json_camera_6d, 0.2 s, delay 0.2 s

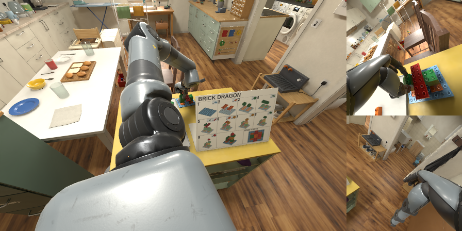R 547 70 194, 0 66 75, 95 -25 21, 96, tips 17 -13 122, 29 106 123, 6 107 125, -18 107 121. L 59 -140 891, 0 65 76, 52 65 -56, 13, tips 16 -25 123, 25 -66 125, 6 -45 64, -14 -42 57. Base. Head 71 49. Camera 1512, 0 -66 -75
{"right": {"position": [0.547, 0.070, 0.194], "rotation": [-0.327, -0.712, 0.622, 0.945, -0.248, 0.213], "gripper": 0.096, "thumb": [0.017, -0.013, 0.122], "index": [0.029, 0.106, 0.123], "middle": [0.006, 0.107, 0.125], "ring": [-0.018, 0.107, 0.121]}, "left": {"position": [0.059, -0.140, 0.891], "rotation": [0.856, -0.392, 0.338, 0.518, 0.648, -0.559], "gripper": 0.013, "thumb": [0.016, -0.025, 0.123], "index": [0.025, -0.066, 0.125], "middle": [0.006, -0.045, 0.064], "ring": [-0.014, -0.042, 0.057]}, "base": [0.000, 0.000, 0.000], "head": [1.238, 0.854]}

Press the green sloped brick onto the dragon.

{"right": {"position": [0.547, 0.069, 0.195], "rotation": [-0.327, -0.711, 0.623, 0.945, -0.247, 0.213], "gripper": 0.096, "thumb": [0.017, -0.013, 0.122], "index": [0.029, 0.106, 0.124], "middle": [0.006, 0.107, 0.125], "ring": [-0.018, 0.107, 0.121]}, "left": {"position": [0.059, -0.129, 0.902], "rotation": [0.856, -0.389, 0.341, 0.517, 0.647, -0.560], "gripper": 0.000, "thumb": [0.020, -0.053, 0.113], "index": [0.023, -0.038, 0.113], "middle": [0.006, -0.045, 0.064], "ring": [-0.013, -0.042, 0.058]}, "base": [0.000, 0.000, 0.000], "head": [1.238, 0.854]}
